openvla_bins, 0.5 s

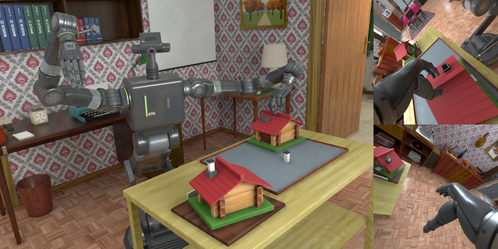R -371 -151 1127, 7 95 31, 38 26 -89, 96, tips 15 -12 123, 21 106 124, 4 106 125, -13 107 122, -28 104 102. L 458 -71 1632, 7 96 28, 84 -21 51, 34, tips 15 -22 125, 24 -71 125, 7 -71 126, -10 -41 61, -22 -40 55. Base. Camera 1445, -7 -95 -31

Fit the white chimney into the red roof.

128 128 128 128 128 128 255 128 128 128 128 128 128 128 128 128 128 128 128 128 128 128 124 119 90 124 72 110 92 128 128 128 128 128 128 128 128 128 128 128 131 128 128 131 128 128 128
